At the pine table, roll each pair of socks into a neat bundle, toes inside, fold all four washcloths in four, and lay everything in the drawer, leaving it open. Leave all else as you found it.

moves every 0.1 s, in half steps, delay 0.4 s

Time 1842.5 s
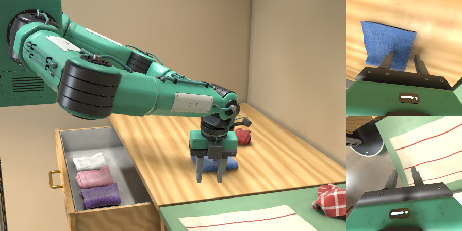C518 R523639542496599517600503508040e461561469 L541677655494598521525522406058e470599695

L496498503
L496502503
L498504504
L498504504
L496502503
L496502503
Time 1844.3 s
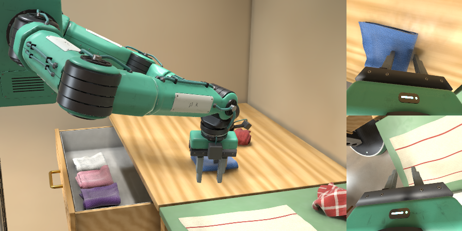C518 R523639541496599517600503508040e461561469 L541680656494598521525522406048e469600695

L495502509
L496502507498500499495
L495502509
L496502507500500500495
L495502509
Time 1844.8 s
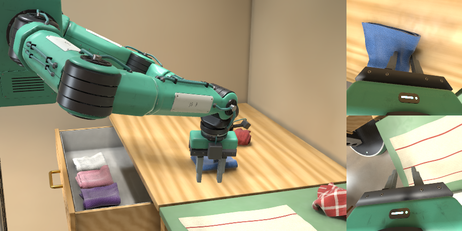C518 R523639541496599517600503508040e461561469 L540680657494597522525523406036e469600696

L495502509500500500494
L495502509
L495502509498500499494
hold
L495504504500500500494
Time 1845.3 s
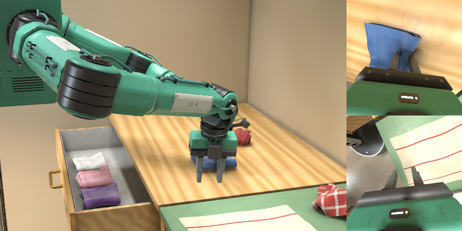C518 R523639541496599517600503508040e461561469 L540679659494597522525523406022e469600698

hold
L497502501497500501494
hold
hold
hold
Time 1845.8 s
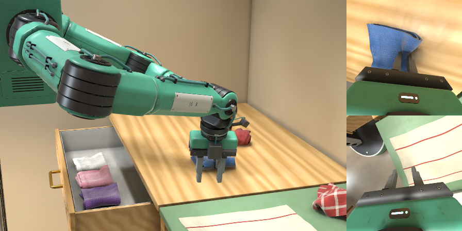C518 R523639542496599517600503508040e461561469 L540679660495597522525523406015e468600699

L496504500500498500495
L496502500
hold
hold
L496504500498500499496
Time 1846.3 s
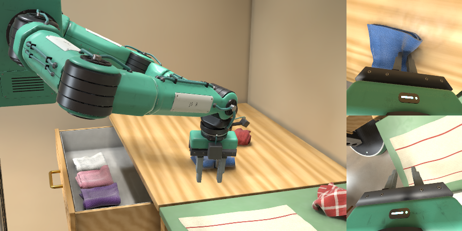C518 R523639542496599517600503508040e461561469 L540679660494597522525523406012e468600699

hold
hold
L497490501
L496478503496500500500
L496470503
L496466503496500498500
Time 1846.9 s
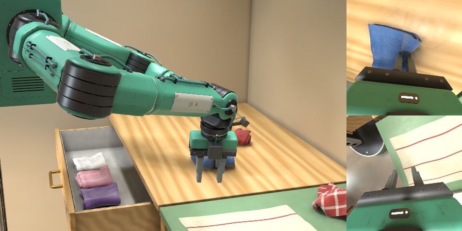C518 R523639541496599517600503508040e461561469 L540679660495597522525523406011e468600699

L497466505
L497468505497500501500
L496468503496500500500
L498468504
L497466505498498499500
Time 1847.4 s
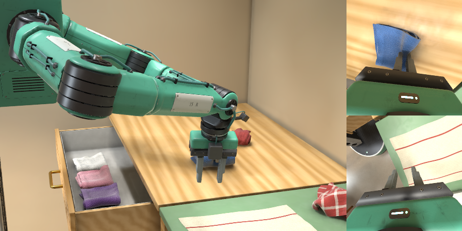C518 R523639542496599517600503508040e461561469 L539673661495598519525520405011e468598704

L495468504497498501500
L496480503
hold
hold
hold
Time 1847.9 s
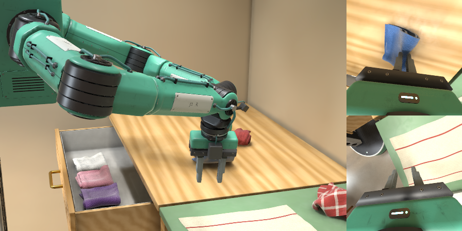C518 R523639541496599517600503508040e461561469 L539664661495598517526518405011e468596708

L491456500495500497500e500482521
L486416497489500494500e499470540
L480408496487500495504e496472541
L473428495488500496500e494484533
L472456492490500497500
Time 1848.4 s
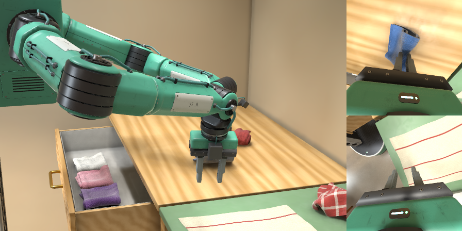C518 R524639541495599517600503508040e461561469 L539660661495599515526516405011e468594710

L467482489492500498500
L455496487491500500500
L446498487491500500500
L436498484490500497500
L431498481490498497500
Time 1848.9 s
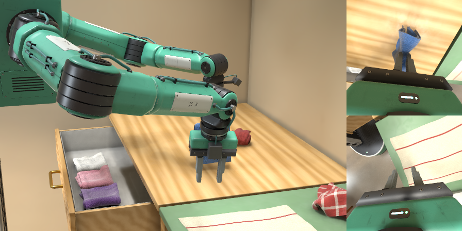C518 R523639541496599517600503508040e461561469 L532644659500600505526505404011e465591720

L421500478492498498500e474518527
L415500477492500498500
L411500475491500500500
L409500475491500500500
L407500475491500500500
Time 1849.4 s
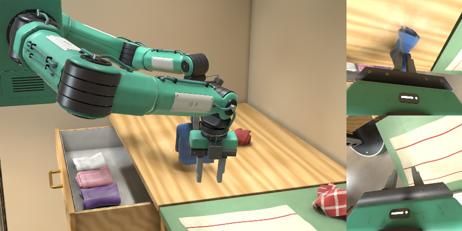C518 R523639542496599517600503508040e461561469 L516644654502600498527497404010e458596728

L405500474492500498500
L406500473492500498500e473522513
L406500473491500500500e474522511
L409500475491500500500e475524509
L414502475492500498500
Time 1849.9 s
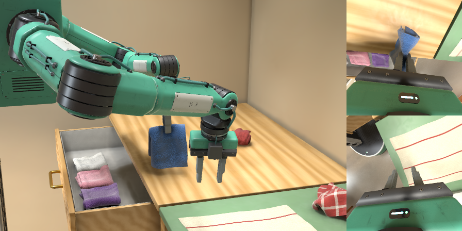C518 R523639541496599517600503508040e461561469 L494645647503600491526490404010e451602733

L418502475492500498500
L425502476489500499500
L430508474488500498504
L434518472484500496500
L437538464480500496500
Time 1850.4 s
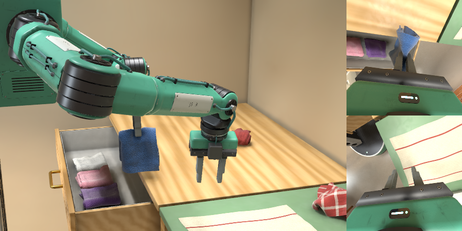C518 R523639542496599517600503508040e461561469 L468646638506598483526482405010e442610736

L444552461478500495500
L458554464479500493500e443534508
L472550472480500494500
L487544477484500496500
L496538482488500496500
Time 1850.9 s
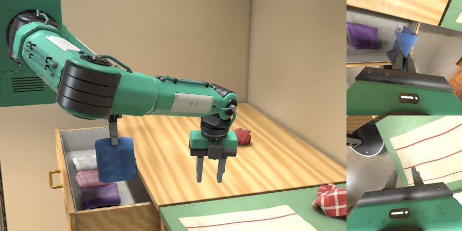C518 R523639542496599517600503508040e461561469 L451654629509595469525467409010e430621736

L499534484490500497500
L499532486492500498500
L498530487492500498500
L499526488492500498500
L501522489492500498500
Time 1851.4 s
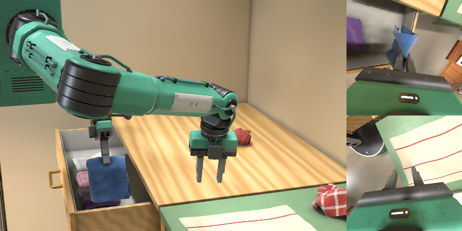C518 R523639541496599517600503508040e461561469 L448665623512590458523456413010e421626736

L500518491492500498500
L497510496
L497502501496500498500
hold
hold
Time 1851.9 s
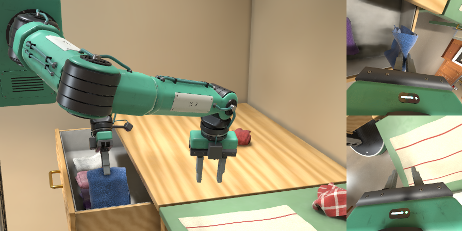C518 R523639541496599517600503508040e461561469 L449673620514586451523449417010e416629736

hold
hold
L498500499
hold
L500498500
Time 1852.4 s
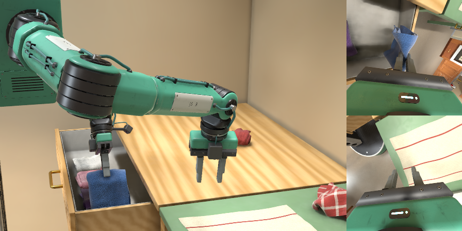C518 R523639541496599517600503508040e461561469 L449673620514586450522448417010e415629736

hold
hold
hold
hold
hold
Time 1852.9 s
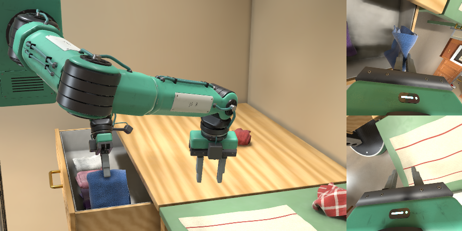C518 R523639541496599517600503508040e461561469 L449674619514586450522448417010e415629736

hold
hold
hold
hold
hold
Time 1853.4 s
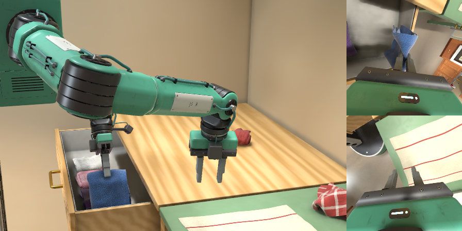C518 R523639541496599517600503508040e461561469 L449674619514586450522448417010e415629736

hold
hold
hold
hold
hold
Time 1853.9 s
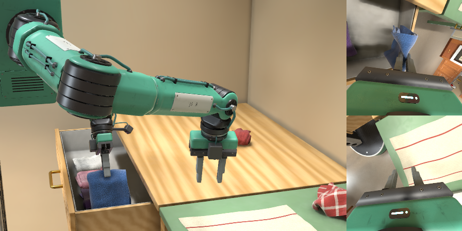C518 R523639541496599517600503508040e461561469 L449674619514586450522448417010e415629736

hold
hold
hold
L500504491492500498500
L500508482486500497500e493502501
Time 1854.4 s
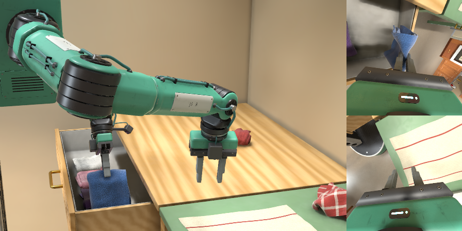C518 R523639541496599517600503508040e461561469 L449674619514586450522448417010e415629736

L501510480484500496500
L503510481482500495500
L502512483482500495500
L501510485484500496500
L502512488486500497500
L501514489486498497500
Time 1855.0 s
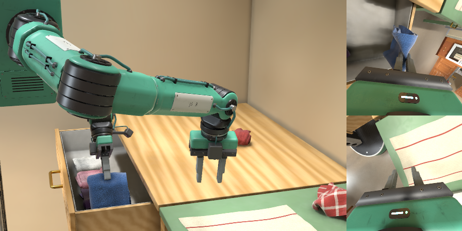C518 R523639541496599517600503508040e461561469 L450676616516580443521441422010e413630736

L501516489488498496500
L501516489490500497500
L498518490492500498500
L499518493492500498500
L500518496492500498500
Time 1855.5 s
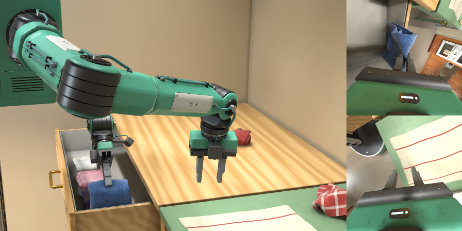C518 R523639541496599517600503508040e461561469 L451680612519571433519430431010e409632735

L498518499
L497520505
L496518512
L494520515
L492520519502500501500
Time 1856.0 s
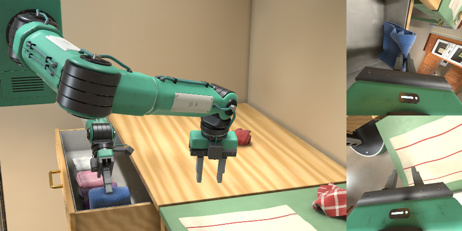C518 R523639541496599517600503508040e461561469 L451685609520566428518425436010e407633734

L491516520
L492514523503500499500
L491512525504500500500e503488515
L490510527e505486516
L492508528504500502500e500486518
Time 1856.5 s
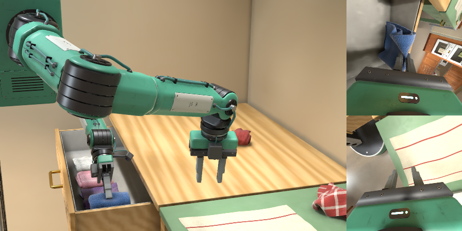C518 R523639542496599517600503508040e461561469 L450690613519567428518426436010e406632736

L491510529504500502500
L491512529506500501500
L489514528506500501500
L490516527506500501500
L492520528506500501500
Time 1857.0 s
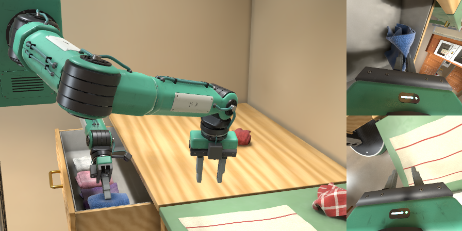C518 R523639542496599517600503508040e461561469 L448694620519570431519428433010e405629741

L492524528508500502500
L491522525508500502500
L493514517
hold
hold
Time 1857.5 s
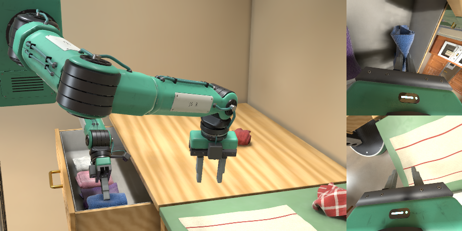C518 R523639541496599517600503508040e461561469 L446699627518574435520432429010e403627744

hold
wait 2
L498506508503500499500
L497516514504502500500
L495518518506502501500
L496516516506500501500
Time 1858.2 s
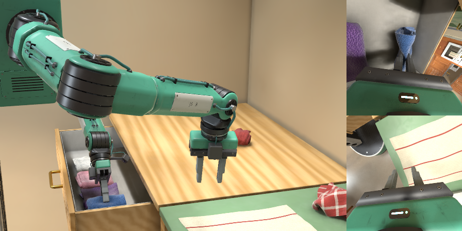C518 R523639541496599517600503508040e461561469 L446701630517575437520434427010e402627744

L495516513
L494516511504500502500
L495514509
L496512507
L496512507
